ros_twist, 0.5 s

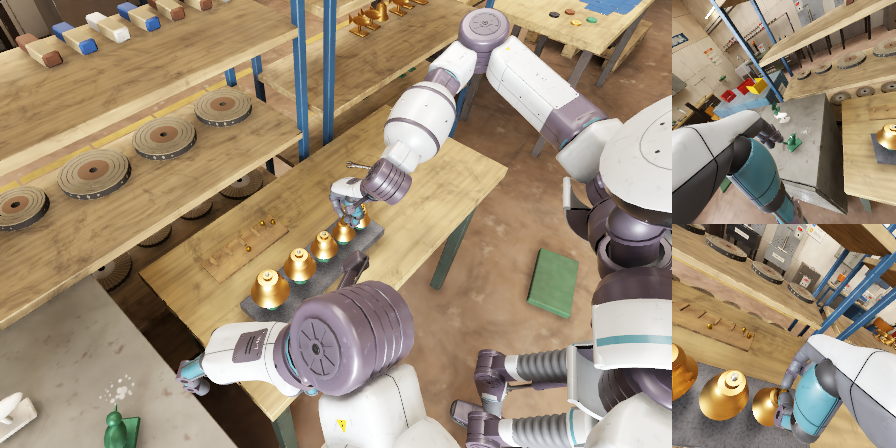R 649 -163 130, 1 2 -100, 80 -60 -1, 0, tips 24 42 133, 28 70 136, 8 54 87. L 593 399 437, 0 -1 -100, -97 -24 0, 119, tips 21 14 152, 30 -130 154, 6 -130 154. Base. Camera 445 544 992, 20 -61 -77, -94 -34 3

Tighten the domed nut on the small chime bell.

right_twist: {linear: {x: -0.005, y: -0.001, z: 0.000}, angular: {x: -0.01, y: 0.00, z: -2.00}}
right_gripper: {position: 0.000}
right_thumb: {thumb_x: 0.000, thumb_y: 0.005, thumb_z: -0.005}
right_index: {index_x: 0.000, index_y: -0.006, index_z: -0.005}
right_middle: {middle_x: 0.000, middle_y: 0.001, middle_z: -0.007}
left_twist: {linear: {x: 0.000, y: 0.000, z: 0.000}, angular: {x: 0.00, y: 0.00, z: 0.00}}
left_gripper: {position: 0.119}
left_thumb: {thumb_x: 0.000, thumb_y: 0.000, thumb_z: 0.000}
left_index: {index_x: 0.000, index_y: 0.000, index_z: 0.000}
left_middle: {middle_x: 0.000, middle_y: 0.000, middle_z: 0.000}
cmd_vel: {linear: {x: 0.000, y: 0.000}, angular: {z: 0.000}}
